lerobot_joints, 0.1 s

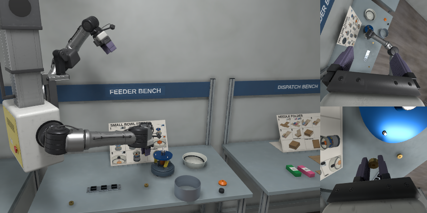R joints 82 16 -99 66 87 -76 -132, 627 -81 150, 0 0 -100, 6 -100 0, 24. L joints 134 18 -71 71 105 -99 52, 470 45 803, 50 -32 -80, -27 -94 20, 94. Torso joints 451. Base. Camera -278 -1267 922, 62 72 -29, 76 -65 2
{"right_j1.pos": 81.7, "right_j2.pos": 15.9, "right_j3.pos": -99.1, "right_j4.pos": 65.8, "right_j5.pos": 87.3, "right_j6.pos": -76.4, "right_j7.pos": -132.3, "right_grip.pos": 25, "left_j1.pos": 134.5, "left_j2.pos": 18.4, "left_j3.pos": -71.4, "left_j4.pos": 70.9, "left_j5.pos": 104.9, "left_j6.pos": -99.4, "left_j7.pos": 51.6, "left_grip.pos": 100, "t1.pos": 451.1, "forward.pos": 0.0, "left.pos": 0.0, "turn_left.pos": 0.0}

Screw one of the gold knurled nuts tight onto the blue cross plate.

{"right_j1.pos": 82.2, "right_j2.pos": 13.4, "right_j3.pos": -97.3, "right_j4.pos": 55.4, "right_j5.pos": 89.0, "right_j6.pos": -78.3, "right_j7.pos": -144.9, "right_grip.pos": 0, "left_j1.pos": 134.5, "left_j2.pos": 18.4, "left_j3.pos": -71.4, "left_j4.pos": 70.9, "left_j5.pos": 104.9, "left_j6.pos": -99.4, "left_j7.pos": 51.6, "left_grip.pos": 100, "t1.pos": 451.0, "forward.pos": 0.0, "left.pos": 0.0, "turn_left.pos": 0.0}
